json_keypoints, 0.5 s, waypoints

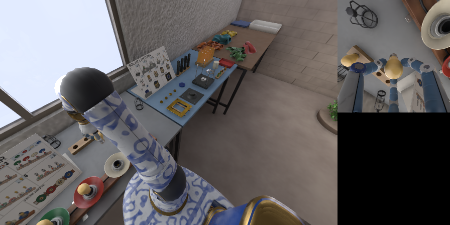R 517 30 970, 2 -1 -100, -33 95 -1, 37, tips 0 -26 146, 23 13 146, -23 13 146. Base. Camera -12 90 1602, 40 -51 -76, -78 -62 0
{"arm": {"points": [514.6, 31.0, 1089.8, 526.6, 3.6, 970.1, 508.2, 57.1, 969.4], "thumb": [0.0, -26.3, 145.8], "index": [22.9, 13.1, 145.7], "middle": [-22.8, 12.9, 145.8]}, "base": [0.0, 0.0, 0.000]}

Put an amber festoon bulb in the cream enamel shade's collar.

{"arm": {"points": [398.8, 49.3, 1115.8, 420.6, 46.1, 996.0, 379.1, 52.4, 995.6], "thumb": [0.0, -15.7, 141.6], "index": [9.6, 5.3, 139.5], "middle": [-9.2, 5.1, 139.9]}}
